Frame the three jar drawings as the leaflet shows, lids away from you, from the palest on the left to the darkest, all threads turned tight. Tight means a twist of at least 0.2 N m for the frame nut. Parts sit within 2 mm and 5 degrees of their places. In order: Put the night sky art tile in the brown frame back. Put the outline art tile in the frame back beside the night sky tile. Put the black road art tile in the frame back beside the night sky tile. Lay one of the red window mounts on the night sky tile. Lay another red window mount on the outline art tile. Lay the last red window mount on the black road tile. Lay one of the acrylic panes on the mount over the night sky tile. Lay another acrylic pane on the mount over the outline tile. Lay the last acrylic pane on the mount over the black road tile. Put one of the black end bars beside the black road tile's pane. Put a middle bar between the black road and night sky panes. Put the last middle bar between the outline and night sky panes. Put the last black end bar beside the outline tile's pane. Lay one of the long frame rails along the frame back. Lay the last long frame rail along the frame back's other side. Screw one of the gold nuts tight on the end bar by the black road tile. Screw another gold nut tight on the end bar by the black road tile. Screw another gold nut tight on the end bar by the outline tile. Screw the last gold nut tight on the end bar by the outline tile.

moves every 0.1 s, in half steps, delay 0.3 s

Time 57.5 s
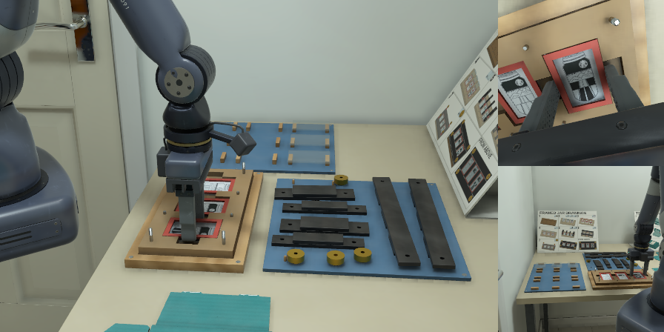C524 R478617456500600500489500401056e444481462

hold
R498500500502500500509
hold
hold
hold
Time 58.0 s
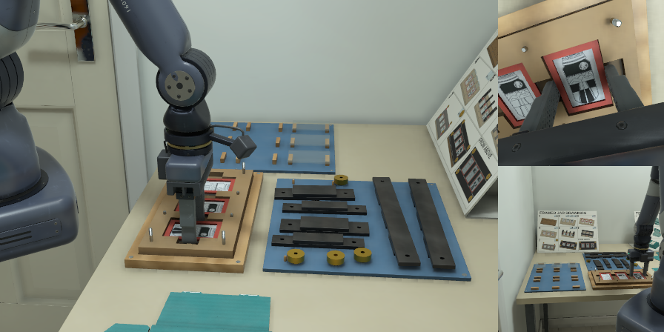C524 R479618456500600500489500401056e446482461

R500492500
R500482500
R503468504
R509456513
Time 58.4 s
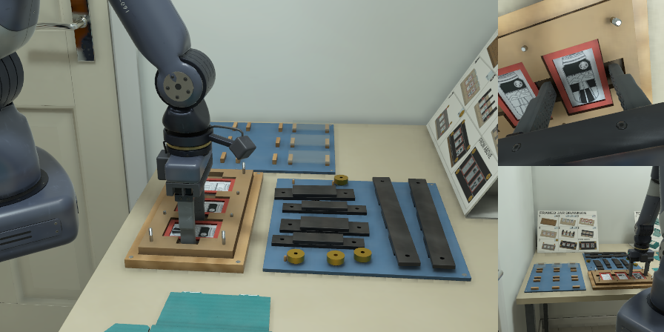C524 R478618456500600501489500401065e445482461

R523456532
R539468555
R551484573
R557494583
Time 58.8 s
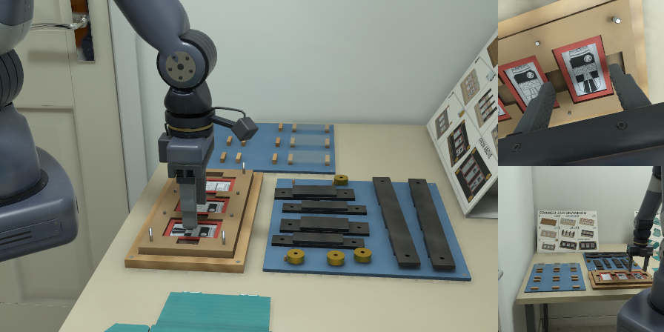C524 R480610458500600500489500401065e440479463

R559500584500502500500
R559500584
R559500584
R560500586
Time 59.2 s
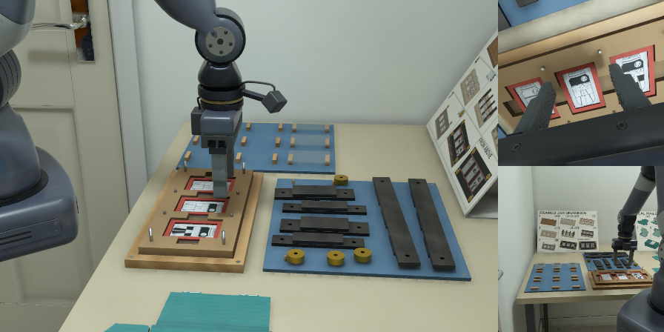C524 R493607477500600500488500401065e443481472

R559500584
R559500584
R560500586
R557500584
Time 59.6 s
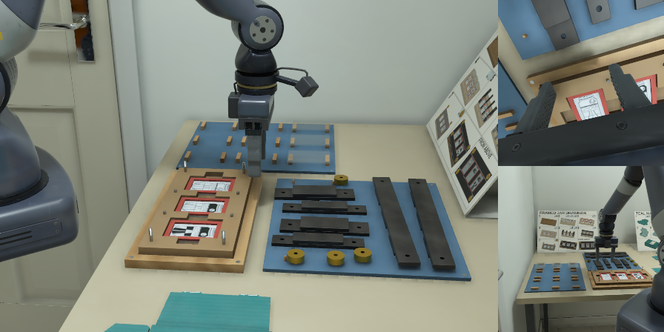C524 R506607495500600500488500401065e451486481

R557502583
R554504577
R548508568
R539512555
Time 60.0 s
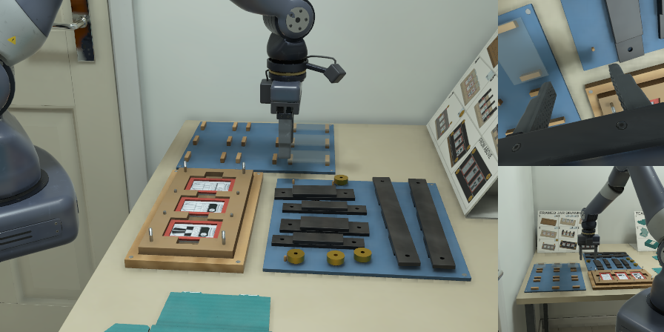C524 R519607514499600500488500401065e459495491

R525516536
R514516518
R505510507
R500502502
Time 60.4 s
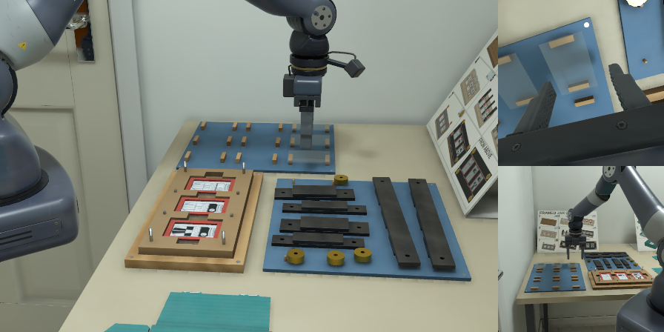C524 R527609526499600500488500401065e464502496

hold
hold
hold
hold
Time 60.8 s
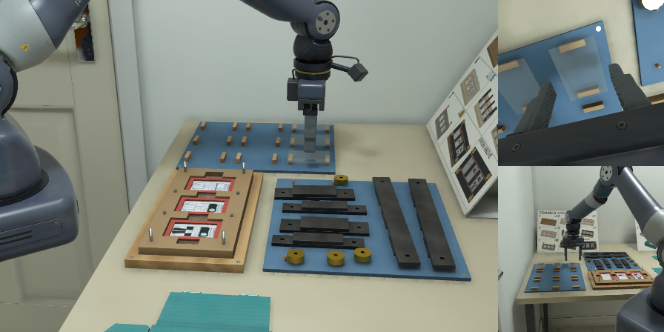C524 R528612528500600500488500401065e466504498

hold
R497498496
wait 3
R498508500
R496516501
R496524501
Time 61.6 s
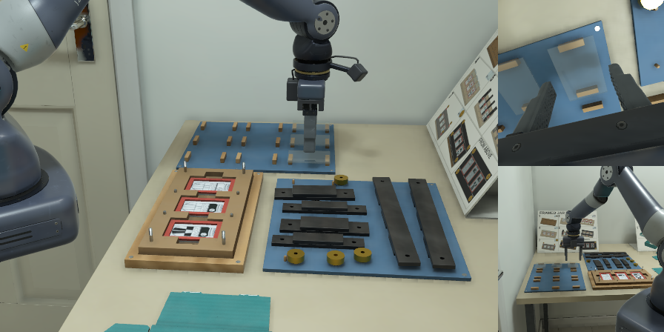C524 R528612527500600500488500401065e466504498

R498528500
R498522500
R500510498500498500500
hold
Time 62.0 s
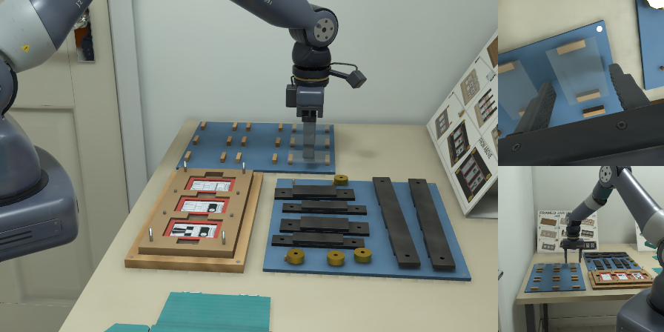C524 R528617528500600500488500401065e467507499

hold
hold
R498498498500500498487
hold
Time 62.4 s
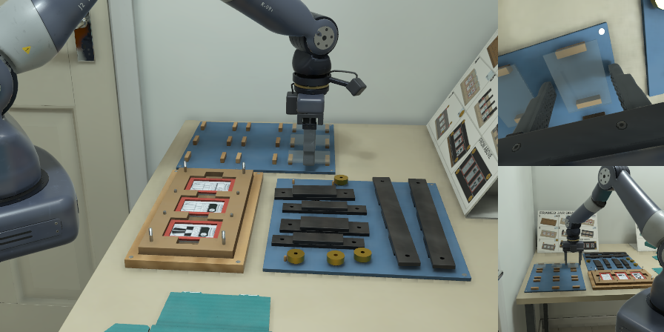C524 R528618528500600500489500401065e468508499

R498498500500500500500
hold
hold
hold
R498498498
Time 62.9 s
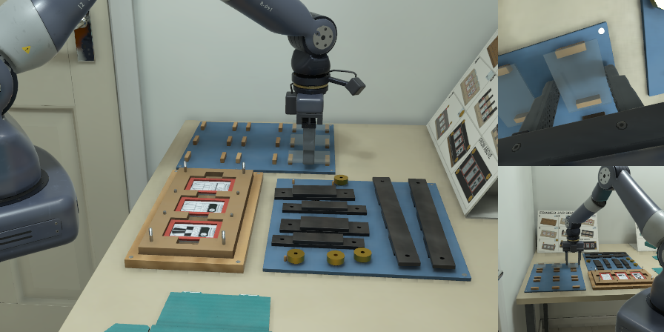C524 R528618528500600500489500401056e468507499

R498486498
R497472496
R489454486
R476444472
R455454450
R437474431
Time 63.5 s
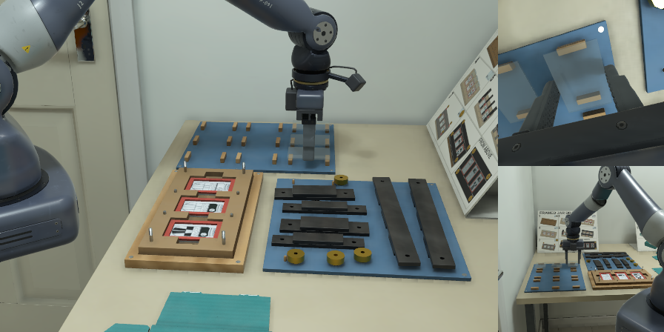C524 R527614527500600500489500401055e465504498

R427490421
R425496419
R423498417
R425498417
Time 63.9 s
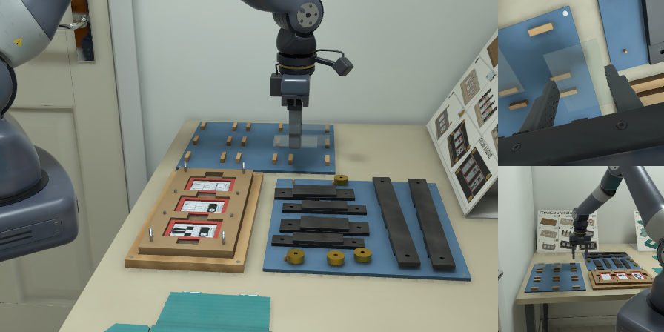C524 R519607518500600500489500401055e458495492

R425498417
R424498415
R427502421
R430508424
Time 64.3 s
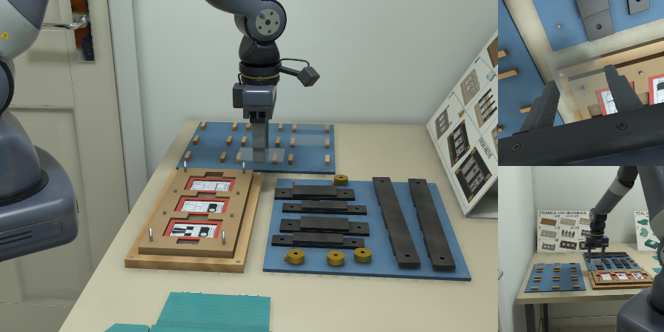C524 R500606498500600500489500401055e446483481

R443516438
R458524453
R477526474
R489522488
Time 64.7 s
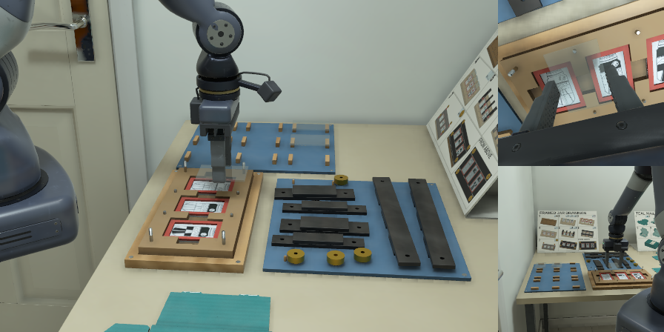C524 R487607483500600500489500401055e440479475

R497510496
R498502500
hold
R500500500
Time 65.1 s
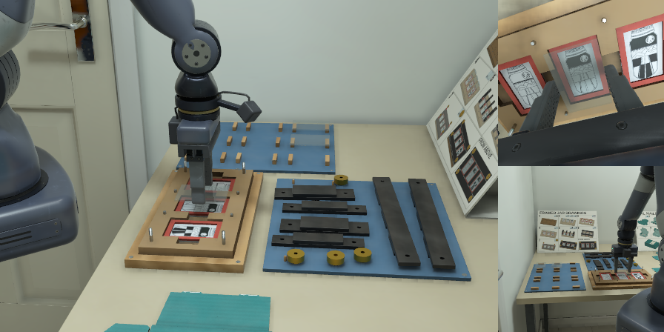C524 R481612476500600500489500401055e441480472

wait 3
R502500500
hold
R500500500
hold
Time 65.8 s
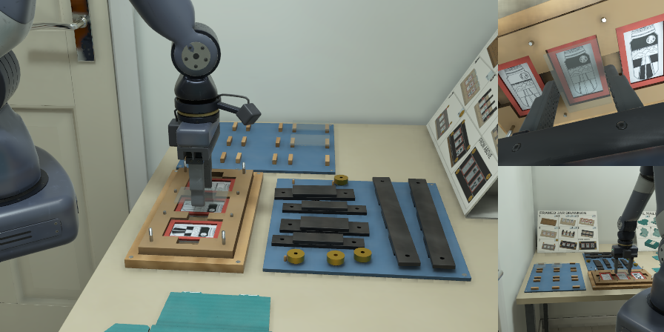C524 R481613476500600500489500401055e442480472

hold
R498508498
R498516498
R498516498
R498510500
R500506500
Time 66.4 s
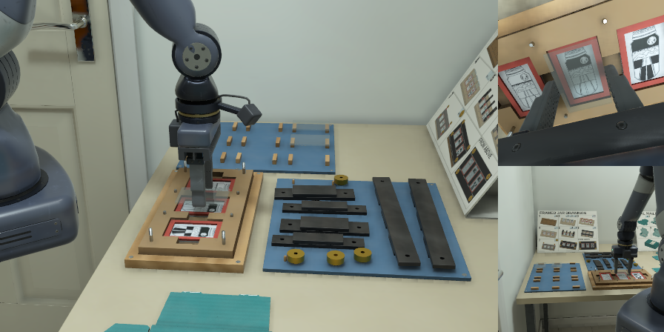C524 R481614476500600500489500401055e444481472

R500504500
R500504500
hold
hold
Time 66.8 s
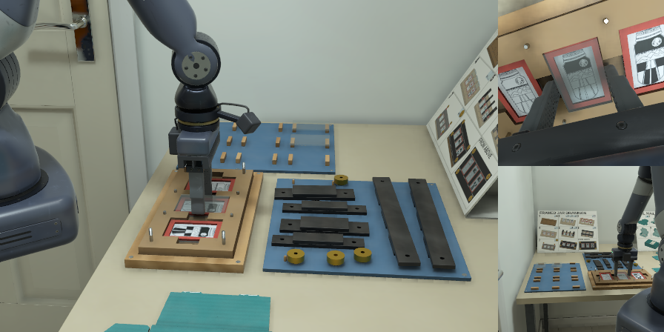C524 R481617476500600500489500401055e445482472

R500500498
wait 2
R498500500500500500510
R498500500500500500509
hold
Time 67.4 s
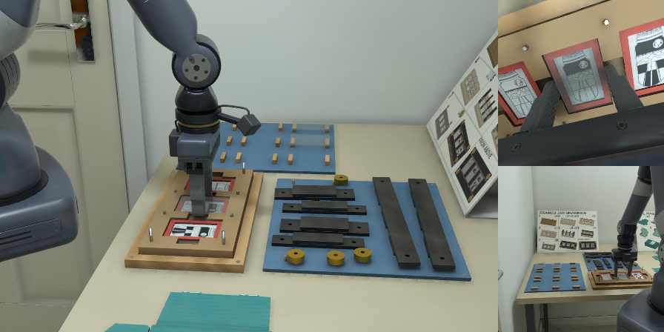C524 R481617476500600500489500401055e446482472

hold
R500498500
R500486500
R502474502
R509460513
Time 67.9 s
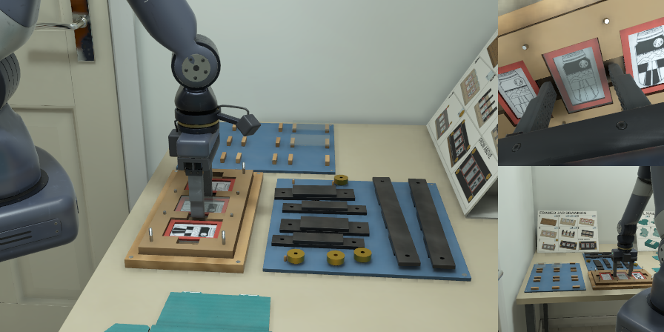C524 R480617476500600500489500401064e446482472

R516454531500500500503
R530466559
R545484583
R551496594
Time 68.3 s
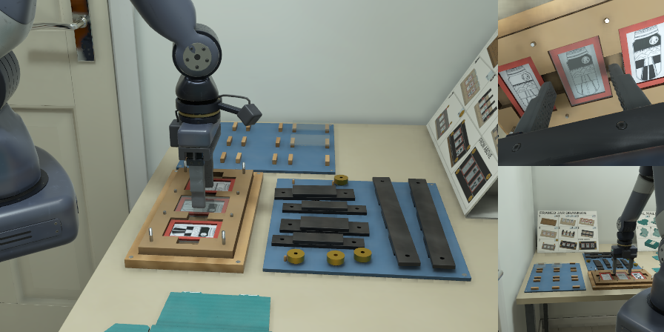C524 R481612477500600500489500401064e441480473

R554498597
R554500597
R554502597
R553500595502502500500
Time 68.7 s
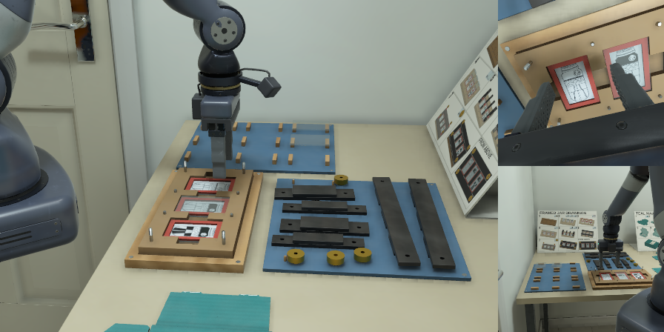C524 R490607493500600499489499401067e442481480

R554500599
R554500597
R554500597
R554500597
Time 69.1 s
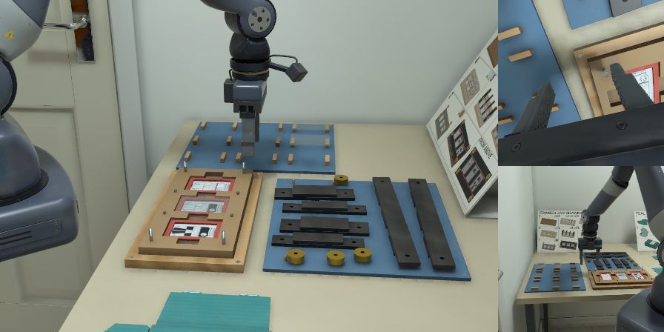C524 R503607517500600500488500401067e451489493

R552500598
R552500596
R553498595
R553500593
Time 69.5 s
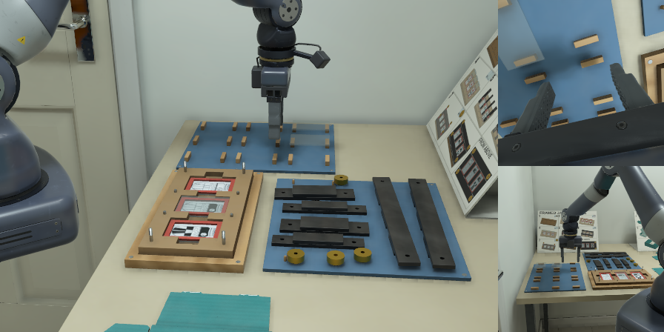C524 R514607536500600500488500401067e457497502

R550502588
R541508575
R532512559
R519514535
